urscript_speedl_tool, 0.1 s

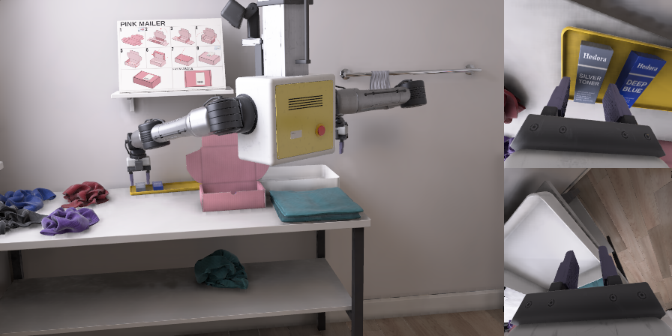R 343 448 2412, 0 100 -1, 94 0 -33, 34. L -486 545 2354, 1 100 0, 98 -1 22, 54. Base. Camera 591, -1 21 98, 100 3 0

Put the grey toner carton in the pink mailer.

speedl(in_tool([0.000, 0.000, 0.000, 0.00, 0.00, 0.00]), a=5) # right
rq_move(162) # right
speedl(in_tool([0.005, -0.005, 0.061, 0.00, 0.00, 0.00]), a=5) # left
rq_move(109) # left
set_base([0.000, 0.000, 0.00])
